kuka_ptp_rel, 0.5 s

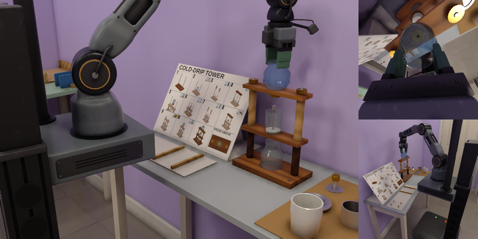R joints 17 34 74 0 73 -1, 572 -156 358, 0 0 -100, -27 -96 0, 55. Torso joints 549. Base. Camera -277 -985 588, 49 81 -33, 85 -52 -2

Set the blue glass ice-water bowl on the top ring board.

PTP_REL {A1 0.00, A2 -0.03, A3 0.05, A4 -0.01, A5 -0.02, A6 0.01}
GRIP(67.2)
